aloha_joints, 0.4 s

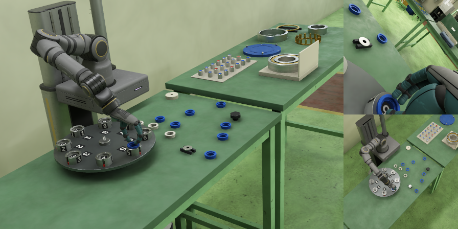R joints 88 68 70 92 -49 37 -30, 496 -256 98, 0 0 -100, 97 26 0, 17, tips 13 26 103, 20 55 105, 6 56 105. Torso joints 589. Base. Camera 1504 -1183 783, -61 68 -41, 77 63 -9
[1.529, 1.190, 1.218, 1.603, -0.855, 0.639, -0.524, 0.21, 0.013, 0.026, 0.103, 0.020, 0.055, 0.105, 0.006, 0.056, 0.105, 0.589, 0.000, 0.000, 0.000]

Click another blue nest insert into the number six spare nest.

[1.498, 1.168, 1.215, 1.620, -0.855, 0.625, -0.490, 0.57, 0.013, 0.008, 0.104, 0.020, 0.071, 0.105, 0.006, 0.071, 0.105, 0.589, 0.000, 0.000, 0.000]
